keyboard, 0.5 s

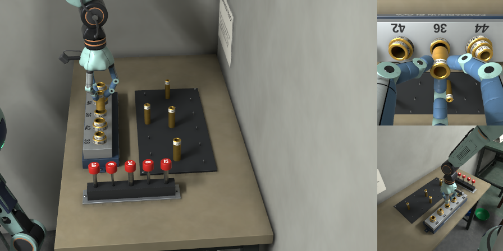R -247 902 1573, 0 100 0, 41 0 91, 21, tips 0 -18 147, 16 9 146, -17 10 146. Base. Camera 1028, 1 54 84, 100 -1 0

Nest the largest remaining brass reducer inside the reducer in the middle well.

> a2 f8 s1 x15
